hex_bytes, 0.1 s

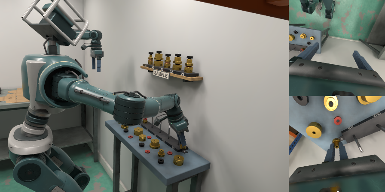R 197 427 845, 34 94 9, -26 0 97, 15. L -303 181 1327, 0 100 0, -47 0 88, 110. Base. Camera 494, 1 25 97, 100 -6 0

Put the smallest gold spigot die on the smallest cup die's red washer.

8299087BA7D480D7BBFFF800800800800800800000800800800
